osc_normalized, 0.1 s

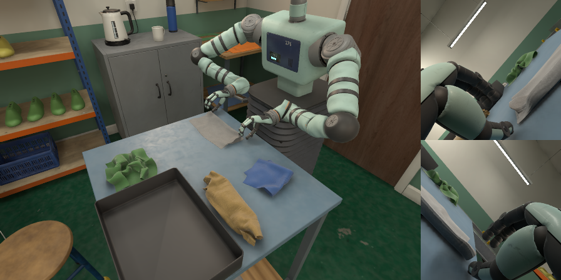R 403 -115 28, 69 0 -72, 72 9 69, 31, tips 13 18 104, 18 61 106, 3 61 105. L 402 138 29, 69 -1 -72, -72 9 -69, 31, tips 13 -18 104, 18 -61 105, 4 -61 105. Base. Camera 912 711 576, -42 -68 -60, -85 53 -1

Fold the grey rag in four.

[-0.006, -0.016, -0.002, 0.000, 0.000, 0.000, 0.24, 0.000, 0.000, 0.000, 0.000, 0.000, 0.000, 0.000, 0.000, 0.000, -0.006, 0.013, 0.001, 0.000, 0.000, 0.000, 0.23, 0.000, 0.000, 0.000, 0.000, 0.000, 0.000, 0.000, 0.000, 0.000, 0.000, 0.000, 0.000]
